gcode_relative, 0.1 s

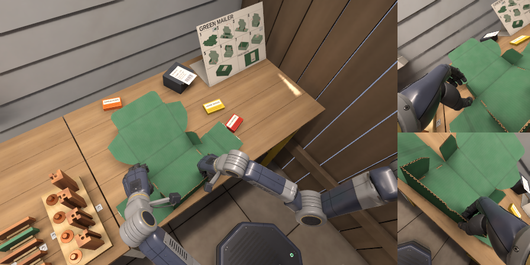R 484 63 46, -21 -2 -98, 97 10 -21, 0, tips 15 40 125, 21 53 126, 4 52 124, -13 49 121, -27 50 110. L 596 255 146, 20 -28 -94, -92 29 -28, 42, tips 15 -18 125, 21 -76 125, 4 -75 125, -13 -75 121, -27 -78 110. Base. Camera 330 335 896, 33 -39 -86, -67 -74 7

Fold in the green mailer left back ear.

T1 G91 G1 X-2.9 Y-9.0 Z0.1 A0.0 B0.1 C-0.5 S0.0
T1 M100 (index) -0.4 1.1 0.6
